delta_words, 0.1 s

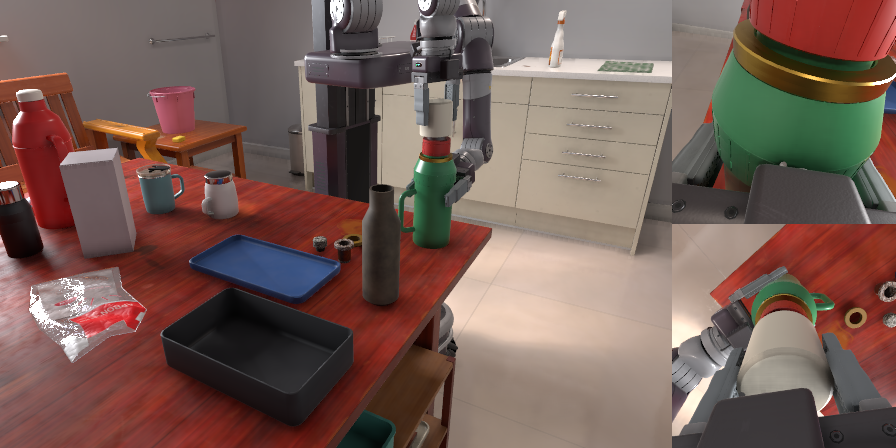R 204 225 1023, 3 100 -5, -86 0 -51, 67. L 195 390 1005, -63 21 -74, -76 0 65, 86. Base. Camera 1252, -1 41 91, 100 3 0

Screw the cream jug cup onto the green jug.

R left 1 down 3 away 1 tipnear 2 tipright 1 close 10 L right 0 tipaway 0 close 13
